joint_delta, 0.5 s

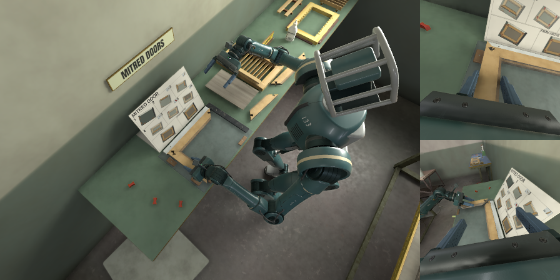R joints 34 51 -12 117 -90 62 -22, 495 -184 262, 53 76 -38, 83 -54 8, 110. L joints 19 24 -15 105 -142 63 -8, 569 176 50, 70 -40 -59, -49 -87 0, 48. Torso joints 277. Base. Camera 428 565 1131, 5 -44 -90, -99 -14 1

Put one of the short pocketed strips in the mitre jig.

R499500500500500500500500 L491488493464494459476490 B500500500
